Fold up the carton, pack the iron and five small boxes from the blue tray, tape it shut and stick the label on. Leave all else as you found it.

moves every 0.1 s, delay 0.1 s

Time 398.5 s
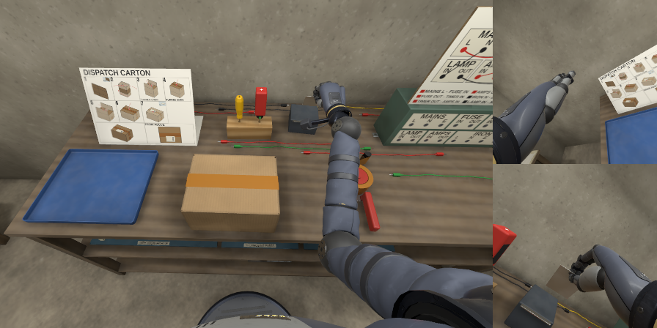C554 R575617403502567574501426567000t514544623i521554624m505552624r490543557l478542552e558624277 L362571326490585552515553416029t556396574i527357597m505347603r482356597l460377585e371548201 E498554

hold
hold
hold
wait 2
R487498486502491502500e527509482 L517512497498510501500
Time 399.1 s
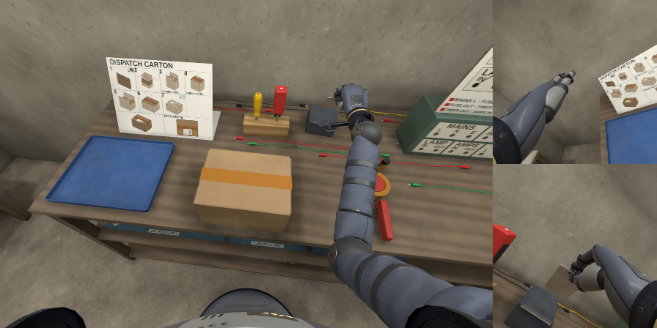C554 R581617401504567574504426567000t515544623i522554624m507552624r490543556l478542551e560624275 L365571331492585552512553416029t556396574i527357597m505347603r482356597l460377585e370548206 E500554

R474497471505482503500 L533525495496519503500
R470499464505478504500 L539528493496522504500
R469498464505477504500 L539528493496523503500
R468499465505477504500e559491471 L538530495495523503500
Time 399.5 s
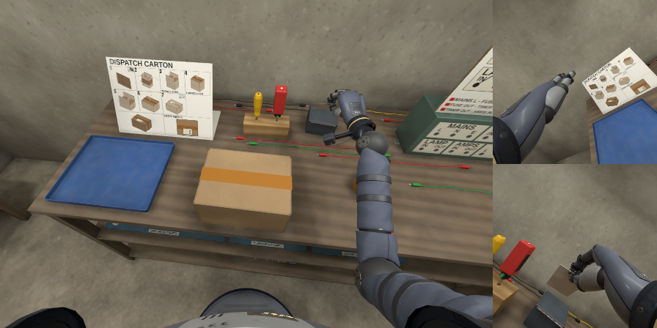C554 R571615391486563577492422562000t515544623i522554624m507552624r490543556l478542551e576627264 L377579329501587549491549413029t556396574i527357597m505347603r482356597l460377585e370546206 E500554

R467501465504477504500e537493477 L537530496495523503500
R467500466504477504500t504534480m498482488e514499483 L537530495496522503500
R468498466505477504500e499503487 L538529495496522503500
R469496466506477504500e492505491 L538529494495523504500
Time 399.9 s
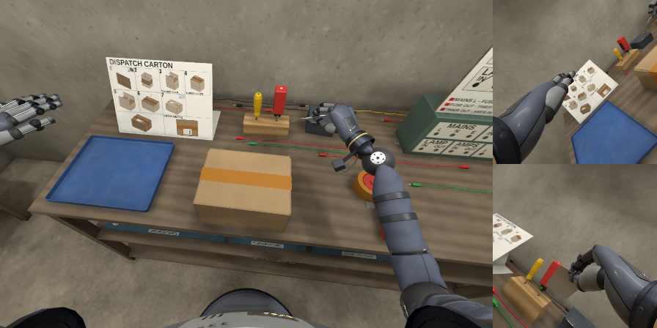C554 R554615373454555570476417550000t515544623i522554624m506552624r490543556l478542551e591626252 L397594326513591539456541420029t556396574i527357597m505347603r482356597l460377585e368552212 E500554

R468497466506476504500 L538529495495523504500
R468498467505477504500 L539529496495522503500
R468498468505477504500 L539529496495522503500
R467498467506477504500 L538529495496522503500
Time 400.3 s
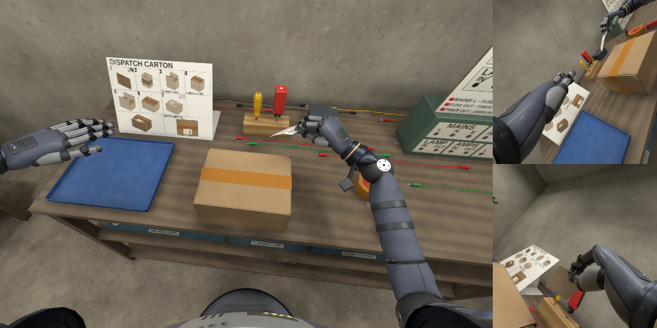C554 R539613358430547554466412533000t515544623i522554624m506552624r490543556l478542551e587628250 L414607324520594527428532438029t556396574i527357597m505347603r482356597l460377585e365553226 E500554

R467498467505477504500 L538529494496522503500
R467498467505477503500 L539529495495522503500
R467498468505477503500 L539529495495522503500
R467498469505477504500t503534480 L540529495495523503500
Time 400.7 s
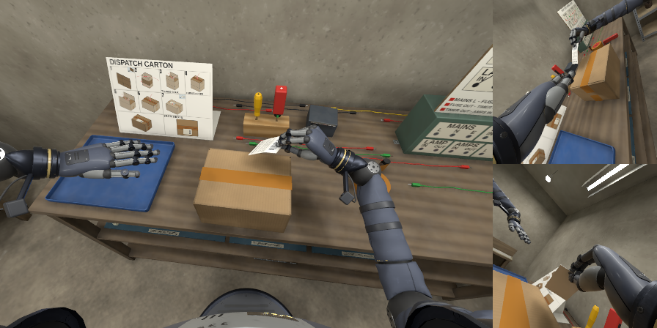C554 R526612344415540534463408515000t515544623i522554624m506552624r490543556l478542551e585629251 L429619321522597515412526461029t556396574i527357597m505347603r482356597l460377585e365553240 E500554

R467498468505477504500 L537527496496521503500e511503552
R467498468505477503500 L522516497498512502500
R469498470505479503500 L507504499
R480498481503487502500 L500500498500500500500
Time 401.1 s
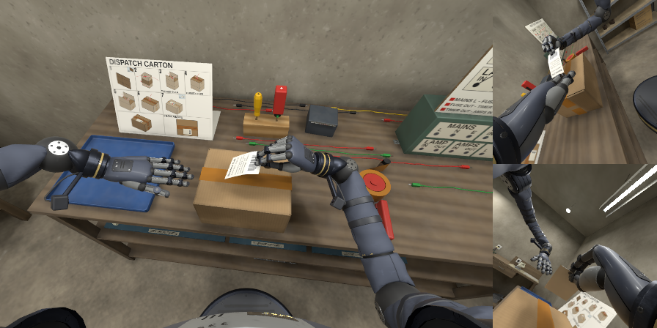C554 R511612329406534506466406496000t515544623i522554624m506552624r490543556l478542551e580629255 L444630319520598503403520486029t556396574i527357597m505347603r482356597l460377585e369554259 E500554

R493499493 L499499499
R500499499500499500500
hold
hold
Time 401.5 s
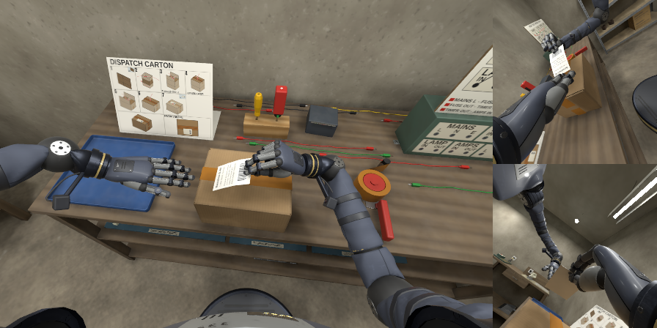C554 R506611324405532496468406490000t515544623i522554624m506552624r490543556l478542551e578629257 L444630319520598503403520486029t556396574i527357597m505347603r482356597l460377585e369554260 E500554

R500500500
R499506500
R500516500t502533481e501500499
R500523500
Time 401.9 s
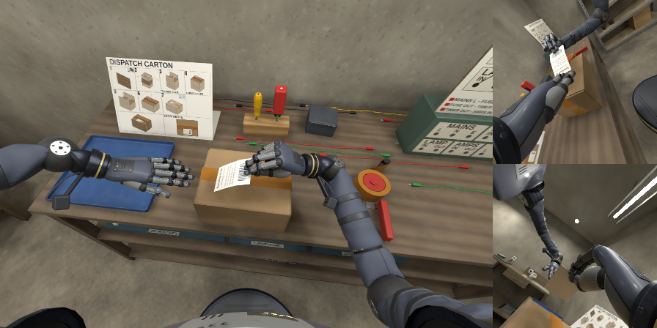C554 R506612324405532496468406489000t515544623i522554624m506552624r490543556l478542551e578629257 L444630319520598503403520486029t556396574i527357597m505347603r482356597l460377585e369554260 E500554

R501524500
R501523500
R501520500
R501516500
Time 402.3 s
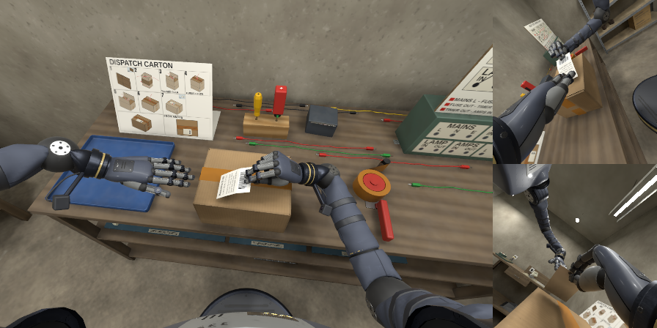C554 R506623324405532496469406490000t515544623i522554624m506552624r490543556l478542551e576629257 L444630319520598503403520486029t556396574i527357597m505347603r482356597l460377585e369554260 E500554

R502513500
R503512500 L506502500
R503512500 L516506501
R502512500 L523509501
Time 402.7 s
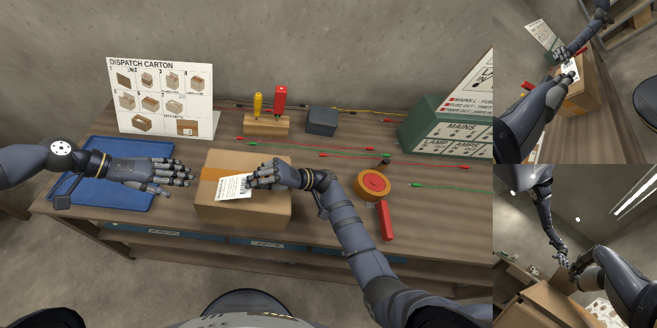C554 R507629324405532496469406490000t515544623i522554624m506552624r490543556l478542551e576630257 L445630319520598503403520486029t556396574i527357597m505347603r482356597l460377585e369554260 E500554

R502512500 L525510501
R502509500 L524510501
R501504500 L524510501e510503521
L524510501e511501522
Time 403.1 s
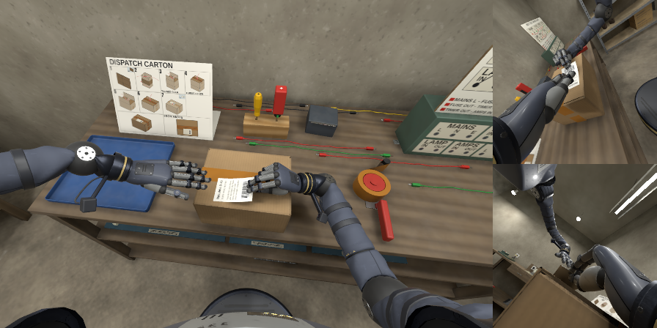C554 R508634324405532496469406490000t515544623i522554624m506552624r490543556l478542551e575630257 L456635320520598503403520486029t556396574i527357597m505347603r482356597l460377585e373556271 E500554

L524509502e511501521
L522510501
L517512501
L511513500
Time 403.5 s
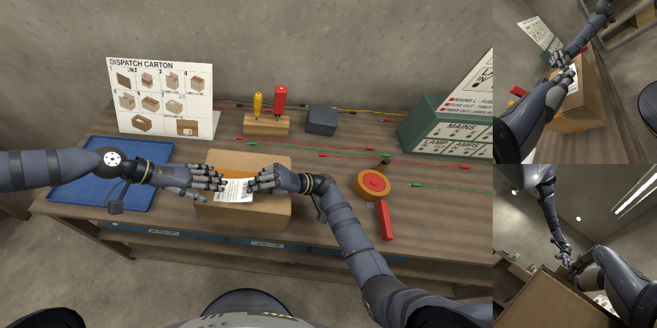C554 R508634324405532496468406490000t515544623i522554624m506552624r490543556l478542551e575630257 L465639320520598503403520486029t556396574i527357597m505347603r482356597l460377585e377557278 E500554

L506513499
L502512500
L501512500
L502513499
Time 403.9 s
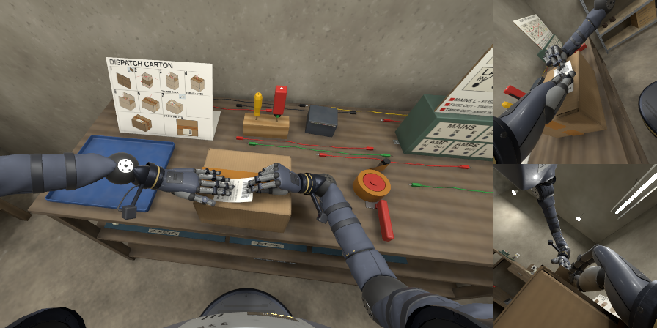C554 R508634324405532496468406490000t515544623i522554624m506552624r490543556l478542551e575630257 L469645320520598503403520486029t556396574i527357597m505347603r482356597l460377585e380561281 E500554

L502513499
L501511499m500501501
hold
Rt501532482m499481488 Lm499504504r500501502
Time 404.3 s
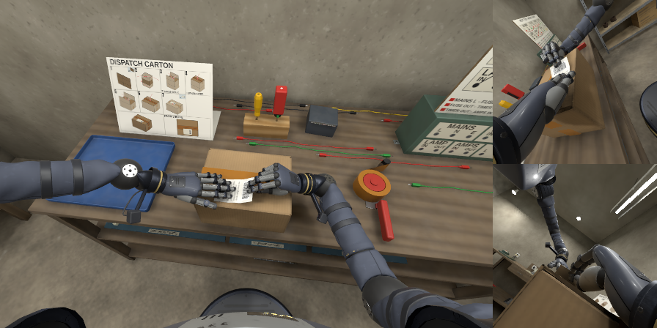C554 R508634324406533496468406490000t515544623i522554624m506552624r490543556l478542551e576630257 L470649320522598504403522486032t556396574i527356596m505343598r482355597l460377585e381565281 E500554

Lm499505505
Lr501501501
Rt500517492i499490495m500490494 Li500502502m500504504r501501501
Rt501500500i501500500m501500500 Lm500504505
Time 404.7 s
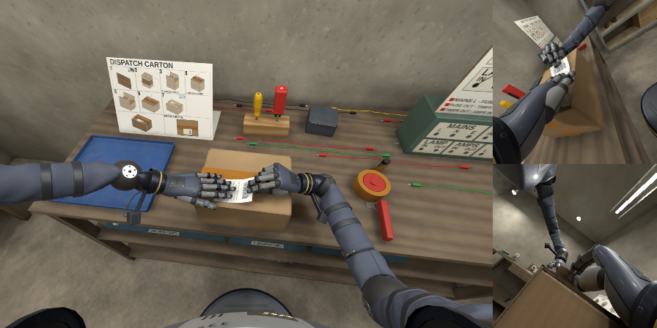C554 R508634324406532496468406490000t514544623i522554624m505552624r490543556l478542551e575630257 L470650320523597504404523486031t556396574i526356596m504344598r482355597l460377585e380566281 E500554

Rt500499500i500502500m500502500
Rt500498500i499503500m500503500 Li501502502m500504506
Rt500498499i500504500m500504500 Lm500505506
Rt500491499i500508500m500508500r500499502l500499501 Lm500506507
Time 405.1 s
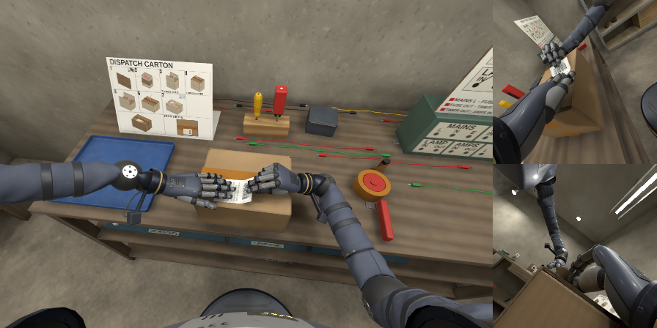C554 R508634324405532496468406490000t514540624i522556624m506554624r490543556l478542551e575630257 L470650320522597504404523486031t556396574i526356596m504344598r482355597l460377585e381566281 E500554

Rt501489500i501507501m500508501r500497503l501497503 Li501502503m500507508
Rt501489500i501504501m500507501r500498506l501498505 Lr501502502
Rt501491500r500499504l500499503 Lm500507508
Rt501491500i501500500r500500503l500500502 Lm500507509
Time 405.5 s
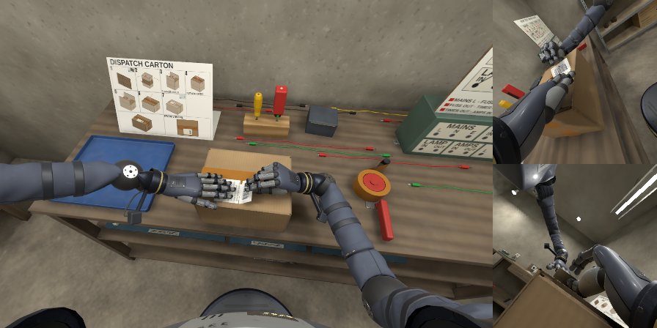C554 R507633324405532496468406489016t514532624i523564625m506562625r490540559l479539554e575630258 L470650321522597504404522486030t556396574i527356597m504345600r482355597l460377585e381566281 E500554

Rr500500502l500500502 Li501501501m500508509
Rr500500502 Lm500507508r500501502
R503505501r500500502 Lm500509509
Rt501492501r500500502l501500502 Lm500508508r500501501
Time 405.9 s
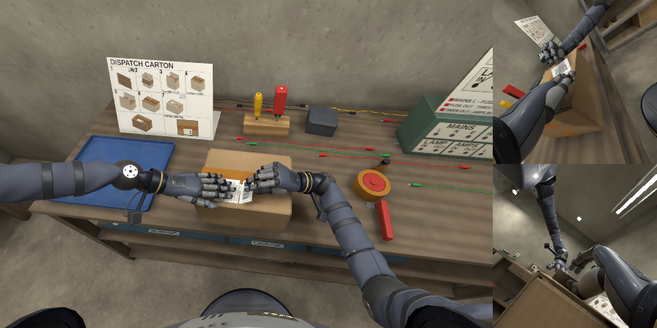C554 R507633324406533496468406489019t515530623i524564625m506564625r490540563l478539557e576630258 L470649321522597504404523486030t556396574i527357597m504346601r483355598l460377585e381566281 E500554

Rr500500502 Lr499500500
Rr500500502 Lr499500500
R508505501l500500501 Lm501508508r500500501
R517504502 Li500501501r501500500
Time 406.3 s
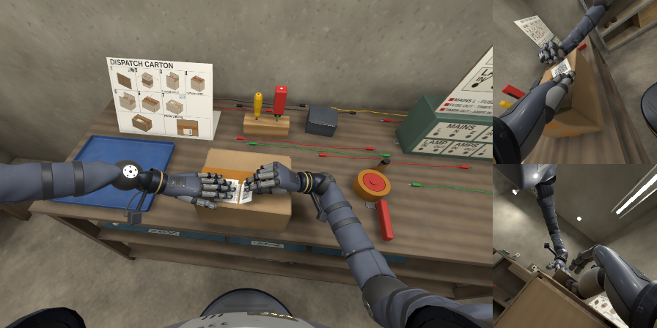C554 R507633324406533496468406489019t515530624i524564625m506564625r490540565l479539559e576630258 L470649321522597504404523486030t556396574i527357597m504346601r482355598l460377585e381566281 E500554

R526504503t501492501
R530503502
R528496502 Lm501508509
R527482502e519495498 Li500501500m501508509
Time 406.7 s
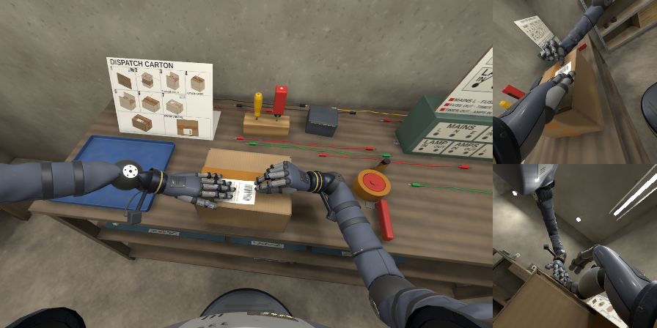C554 R515633325406533496468406489020t516529624i524564625m506564625r490540566l479539559e579629258 L470649321522597504404523486029t556396574i527357597m504347601r483356599l460377585e380566281 E500554

R526468502t500498501e522494498 L503505500r500499498
R525460502t499505500 L511504499e510493516
R520468501t499507499 L517504497i499500500m500508508r499499497e514491521
R510486501 L519505497e516490523
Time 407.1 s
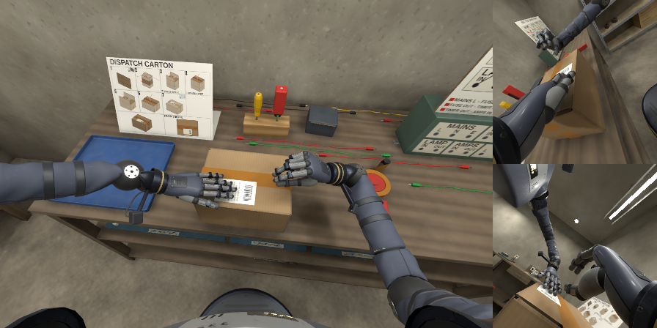C554 R527620325406533496468406489025t516524625i524564625m506564625r490540566l479539559e588626257 L472649321523597504404523486028t556396574i527358597m504347603r483357600l460377585e382565282 E500554

L519505497r499498496e518490524
Rt500501500 L518505497i500499500m501506506r500498496e519487525
L517504497m502506506r500497494e519486524
R501500500 L518504497r500496493e521484525
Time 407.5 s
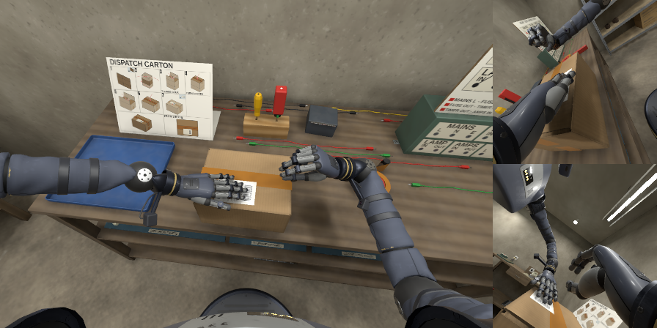C554 R529617325405532496468406490020t515529624i524564625m506564625r490540566l479539559e590626257 L481649319523597504404523486029t556396574i526357597m503348603r482357600l460377585e388563290 E500554

R501500500 L519504497r500496492e526485527
L519504497r500497495e526484526
L517502497m503506506r500499498e527482525
L515498498r500502503e525480522
